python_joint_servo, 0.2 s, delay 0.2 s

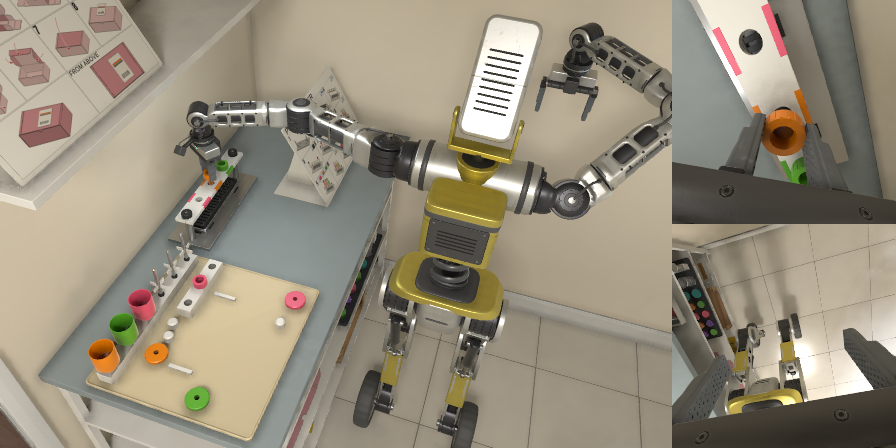R joints 145 40 -112 101 -48 98 -124, 366 -171 415, 0 0 -100, 0 -100 0, 110. L joints 82 65 95 49 -86 -89 34, 63 772 147, 0 0 -100, 54 84 0, 36. Torso joints 424. Base. Camera -1074 -34 1250, 68 23 -70, 34 -94 2
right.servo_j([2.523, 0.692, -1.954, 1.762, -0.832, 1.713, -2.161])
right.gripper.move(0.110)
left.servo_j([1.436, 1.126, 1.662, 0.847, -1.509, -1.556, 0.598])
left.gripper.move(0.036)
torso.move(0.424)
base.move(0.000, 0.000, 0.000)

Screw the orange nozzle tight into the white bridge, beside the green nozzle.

right.servo_j([2.523, 0.691, -1.954, 1.762, -0.831, 1.713, -2.160])
left.servo_j([1.393, 1.130, 1.739, 0.833, -1.521, -1.517, 0.611])
left.gripper.move(0.000)
